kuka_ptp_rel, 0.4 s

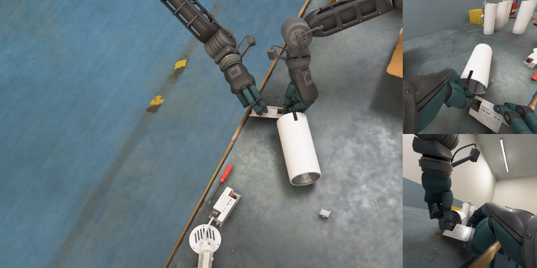R joints 39 5 -97 63 -85 -35 158, 472 211 33, 35 70 -63, 66 29 70, 34, tips 14 22 124, 23 71 125, 6 71 125, -10 43 56. L joints 17 55 -56 113 9 -75 137, 458 281 35, 31 -31 -90, -39 -90 18, 0, tips 11 -43 125, 17 -48 125, 6 -44 66, -10 -41 59. Torso joints 409. Base. Camera 1242 498 1352, -42 -27 -87, -42 90 -8

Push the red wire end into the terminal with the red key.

R: GRIP(19.0)
L: PTP_REL {A1 0.48, A2 -1.07, A3 0.02, A4 -0.34, A5 -0.09, A6 -0.77, A7 -0.40}
L: SET_thumb({thumb_x -0.2, thumb_y -4.5, thumb_z -1.6})
L: SET_index({index_x 1.1, index_y 4.6, index_z -2.6})
L: SET_middle({middle_x 0.0, middle_y -0.2, middle_z -1.4})
L: SET_ring({ring_x 0.0, ring_y -1.2, ring_z -1.0})
